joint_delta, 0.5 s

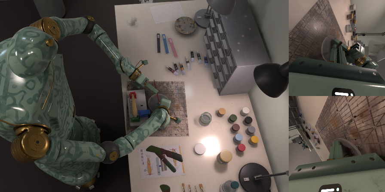R joints 58 2 -58 49 86 -50 -123, 611 79 17, 27 69 -67, -24 -63 -74, 0. L joints 41 45 -64 105 10 -31 126, 553 127 62, 75 -49 -44, 12 -56 82, 4. Torso joints 286. Base. Camera 422 -522 1354, 5 43 -90, 100 -6 3

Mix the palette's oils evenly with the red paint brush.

R501492499481501500491500 L483515513512500507493496 B500500500
